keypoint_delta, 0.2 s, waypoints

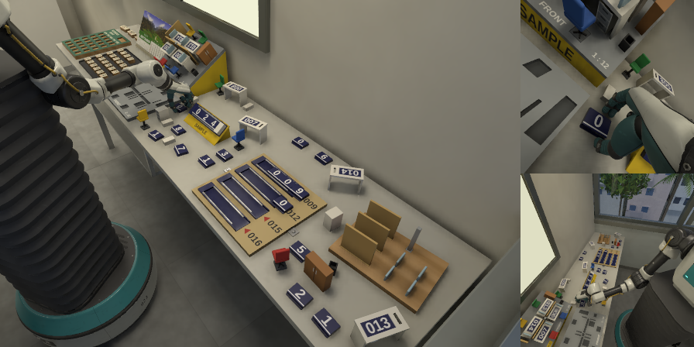R -334 738 1214, 0 100 0, 69 0 73, 45, tips 15 17 124, 24 77 126, 7 77 125, -10 40 66, -21 39 59. Base. Camera 754, -1 68 74, 100 1 0

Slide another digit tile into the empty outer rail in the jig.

R499503500504500502498500496t500500500i500501500m500500500r500500500l500500500 B500500500
